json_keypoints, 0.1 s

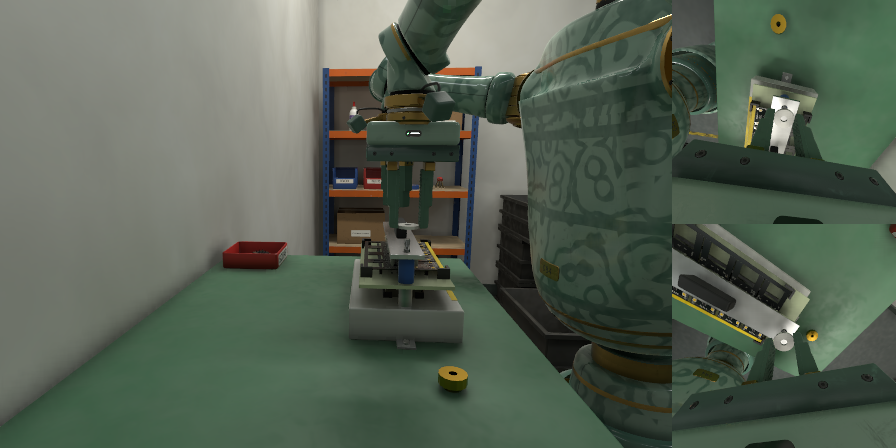R 390 -111 162, -1 0 -100, 66 -75 0, 27. L 405 113 163, 0 0 -100, 100 -7 0, 27. Base. Camera 498 654 249, 0 -99 -17, -100 0 0
{"right": {"points": [390.9, -110.1, 282.1, 374.5, -93.0, 162.1, 405.2, -128.3, 162.1]}, "left": {"points": [404.5, 113.5, 283.2, 428.1, 111.7, 163.2, 381.5, 115.0, 163.1]}, "base": [0.0, 0.0, 0.000]}

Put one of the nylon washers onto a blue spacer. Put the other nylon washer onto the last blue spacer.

{"right": {"points": [390.3, -110.1, 268.6, 376.0, -95.1, 148.6, 402.8, -125.9, 148.6]}, "left": {"points": [404.0, 113.8, 269.7, 424.8, 112.1, 149.7, 384.0, 115.0, 149.6]}, "base": [-0.1, -0.2, 0.000]}
